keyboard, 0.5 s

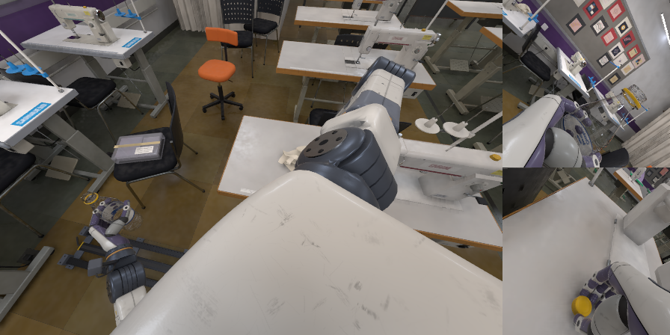R 489 700 547, 0 100 0, 97 0 -25, 23, tips 15 29 123, 21 69 126, 3 66 125, -12 62 122, -27 64 109. L -413 498 188, 5 0 100, 100 3 -5, 35, tips 16 -23 123, 21 -76 125, 4 -71 122, -12 -73 120, -28 -95 107. Base. Head -51 57. Camera 715, 0 84 54, 100 0 0

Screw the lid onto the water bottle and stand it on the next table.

R> a34 r51 w12 q3 x15 L> x15 index 0 1 0 middle 0 -1 1 little 0 -3 -1
